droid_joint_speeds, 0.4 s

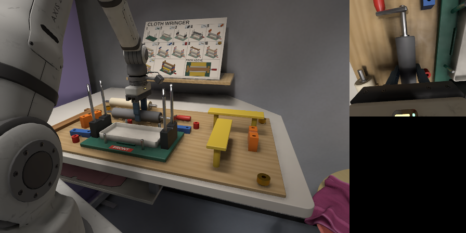R joints -30 32 104 0 45 -79, 513 260 28, -2 -1 -100, -94 -33 2, 42. Torso joints 380. Camera 41 -282 299, 73 58 -36, 62 -79 -2

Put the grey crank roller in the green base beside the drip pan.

[0.00, -0.14, -0.06, 0.00, 0.19, 0.00, 0.72, 0.000]
